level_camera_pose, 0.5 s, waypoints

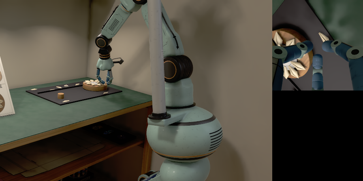R -130 438 1816, 9 95 30, -31 31 -90, 18, tips 0 -17 147, 15 9 147, -14 8 147. Base. Camera 518, 2 25 97, 100 -9 0
R467610704509595530469531410018t500500500i500500500m500500500 B500500500

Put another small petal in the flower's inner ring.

R468624705509595530471531410018
